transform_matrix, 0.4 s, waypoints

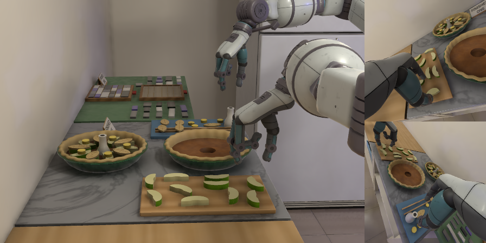R 574 -417 162, 0 0 -100, 80 60 0, 34, tips 22 19 153, 22 92 155, 8 55 92. L 593 34 90, 0 0 -100, -99 -17 0, 33, tips 21 -20 153, 22 -93 155, 8 -54 93. Camera 825 1078 513, -6 -95 -30, -100 6 0
right matrix: -0.599 0.801 -0.002 0.574 0.801 0.599 0.000 -0.417 0.001 -0.001 -1.000 0.162; gripper: 0.034; thumb: 0.022 0.019 0.153; index: 0.022 0.092 0.155; middle: 0.008 0.055 0.092
left matrix: 0.170 -0.985 0.003 0.593 -0.985 -0.170 -0.001 0.034 0.002 -0.003 -1.000 0.090; gripper: 0.033; thumb: 0.021 -0.020 0.153; index: 0.022 -0.093 0.155; middle: 0.008 -0.054 0.093

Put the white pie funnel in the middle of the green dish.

right matrix: -0.600 0.800 -0.011 0.574 0.800 0.600 -0.003 -0.417 0.005 -0.010 -1.000 0.151; gripper: 0.028; thumb: 0.022 0.022 0.153; index: 0.022 0.089 0.155; middle: 0.008 0.055 0.093
left matrix: 0.170 -0.986 -0.002 0.588 -0.986 -0.170 0.006 0.039 -0.006 0.001 -1.000 0.077; gripper: 0.027; thumb: 0.022 -0.025 0.153; index: 0.023 -0.086 0.155; middle: 0.008 -0.054 0.092
